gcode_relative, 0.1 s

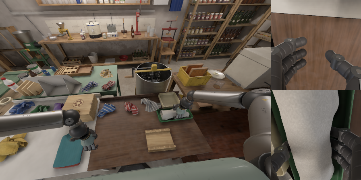R 518 -434 41, 14 -1 -99, -99 -2 -14, 64, tips 0 -52 145, 23 29 147, 0 30 147, -23 30 147. L 333 256 118, 0 0 -100, 100 0 0, 33, tips 0 26 145, 23 -25 147, 0 -25 147, -23 -25 147. Base. Camera 135 -10 818, 68 -7 -73, -11 -99 0

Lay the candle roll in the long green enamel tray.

T1 G91 G1 X0.2 Y-0.4 Z-1.5 A0.0 B0.0 C0.0 S49.3
